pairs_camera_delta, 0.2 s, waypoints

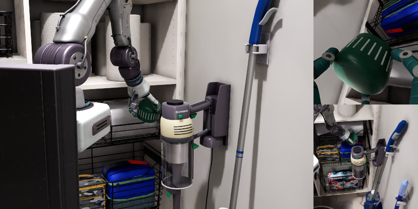R -33 11 1256, 29 69 66, -77 -24 59, 80, tips 0 -49 124, 40 23 123, -38 22 123. Camera 658, 1 -98 -20

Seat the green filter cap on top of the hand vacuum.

position x=+15 y=-52 z=-24 rotation rx=-4.0 ry=-4.9 rz=-6.2 grip=-15 thumb thumb_x=+0 thumb_y=+5 thumb_z=+0 index index_x=-10 index_y=-4 index_z=+0 middle middle_x=+9 middle_y=-7 middle_z=-1
